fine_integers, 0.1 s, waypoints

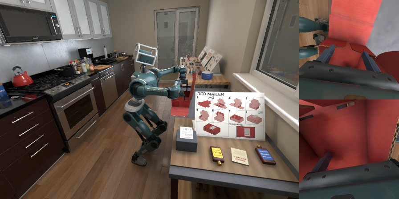R 356 44 12, 5 11 -99, -100 -7 -6, 110. L 376 184 90, 3 0 -100, 100 7 3, 82. Base. Camera 525 -1271 648, -31 85 -42, 95 32 -6
35620,4399,1209,-22136,20649,526,10988,37620,18440,9024,21335,22815,365,8218,0,0,0

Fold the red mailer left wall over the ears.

35625,4336,-43,-22380,20823,1038,11000,37773,18524,7695,21555,23009,-59,8335,-55,26,6
